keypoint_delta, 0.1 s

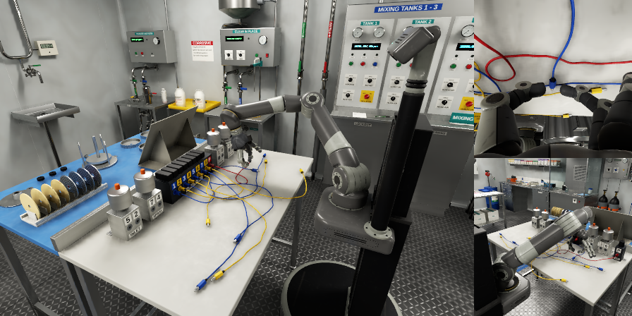R 52 622 1259, 33 94 -10, 36 -3 93, 24, tips 0 -25 158, 30 125 157, 0 22 160, -30 125 157. Base. Camera 668, -1 42 91, 100 2 0

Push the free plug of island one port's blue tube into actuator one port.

R502503500501500504497500496t500502500i500500500m500498500r500500500 B500500500
